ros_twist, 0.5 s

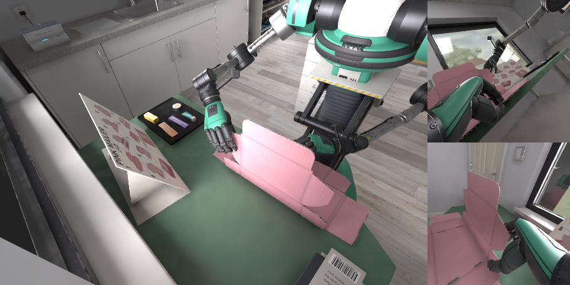R 567 -138 141, -11 48 -87, 79 57 22, 59, tips 15 10 125, 21 83 126, 4 85 125, -12 85 122, -28 87 109. L 376 -18 7, 59 -57 -57, -40 41 -82, 4, tips 15 -38 123, 20 -57 125, 4 -58 125, -12 -53 121, -28 -55 110. Base. Camera 940 192 643, -46 -53 -71, -69 72 -9

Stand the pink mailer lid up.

right_twist: {linear: {x: 0.011, y: -0.001, z: -0.009}, angular: {x: -0.34, y: -0.18, z: 0.58}}
right_gripper: {position: 0.059}
right_thumb: {thumb_x: 0.000, thumb_y: 0.000, thumb_z: 0.000}
right_index: {index_x: -0.001, index_y: 0.002, index_z: -0.002}
right_middle: {middle_x: 0.000, middle_y: 0.000, middle_z: 0.000}
right_ring: {ring_x: 0.000, ring_y: 0.000, ring_z: 0.000}
right_little: {little_x: 0.000, little_y: 0.000, little_z: 0.000}
left_twist: {linear: {x: 0.000, y: 0.000, z: 0.000}, angular: {x: 0.00, y: 0.00, z: 0.00}}
left_gripper: {position: 0.001}
left_thumb: {thumb_x: 0.000, thumb_y: 0.000, thumb_z: 0.000}
left_index: {index_x: 0.000, index_y: 0.000, index_z: 0.000}
left_middle: {middle_x: 0.000, middle_y: 0.000, middle_z: 0.000}
left_ring: {ring_x: 0.000, ring_y: 0.000, ring_z: 0.000}
left_little: {little_x: 0.000, little_y: 0.000, little_z: 0.000}
cmd_vel: {linear: {x: 0.000, y: 0.000}, angular: {z: 0.000}}
